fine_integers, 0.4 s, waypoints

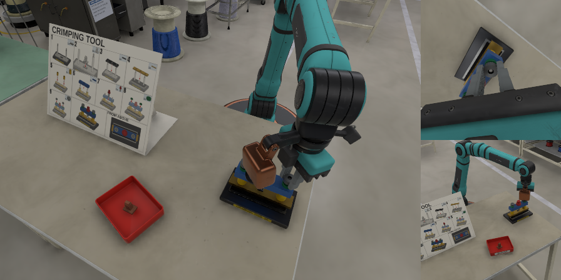R 735 242 123, 0 0 -100, 65 76 0, 23. Base. Camera 1091 219 564, -61 -31 -73, -48 88 3
73503,24207,12349,10961,29434,33,2300,0,0,0

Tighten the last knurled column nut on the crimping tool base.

73523,24230,12300,24139,20078,-2,2,15,19,0
